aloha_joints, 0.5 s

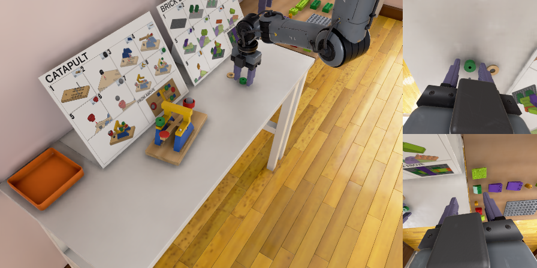R joints -9 -1 7 104 -3 -95 -4, 379 -282 138, 0 0 -100, 0 -100 0, 60. L joints -8 -5 -32 80 29 -74 84, 312 44 20, 0 -1 -100, 99 -17 0, 45. Torso joints 564. Base. Camera -33 975 782, 33 -59 -73, -87 -49 1
[-0.141, -0.080, -0.565, 1.401, 0.511, -1.290, 1.461, 0.48, -0.153, -0.022, 0.117, 1.811, -0.055, -1.656, -0.065, 0.64, 0.564, 0.000, 0.000, 0.000]

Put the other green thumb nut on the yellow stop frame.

[-0.143, -0.077, -0.570, 1.400, 0.511, -1.282, 1.460, 0.00, -0.153, -0.022, 0.118, 1.811, -0.055, -1.656, -0.065, 0.64, 0.564, 0.000, 0.000, 0.000]
